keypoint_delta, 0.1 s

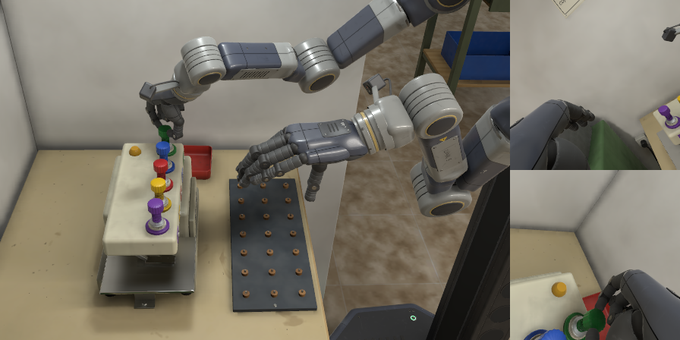R -160 672 973, 0 100 0, -67 0 75, 11, tips 16 28 107, 18 65 108, 7 43 66, -10 40 58, -22 41 53. L 54 523 641, -47 88 -7, 87 47 13, 96, tips 15 12 123, 21 -106 124, 4 -106 125, -13 -107 122, -28 -104 102. Base. Camera 1661, 2 62 79, 100 -4 0

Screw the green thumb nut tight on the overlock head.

R499500500506500497497500501t500496500i500503499m500500502r500499501l500499501 L500500500 B500500500
